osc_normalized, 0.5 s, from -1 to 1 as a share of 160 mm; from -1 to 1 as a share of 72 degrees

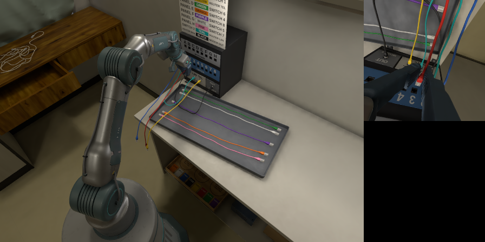R 724 304 899, 37 4 -93, -6 100 2, 10. Base. Camera 61 -424 1681, 40 50 -77, 70 -71 -9

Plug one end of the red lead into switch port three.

[-0.001, -0.002, 0.000, 0.000, 0.000, 0.000, 1.00, 0.000, 0.000, 0.000]
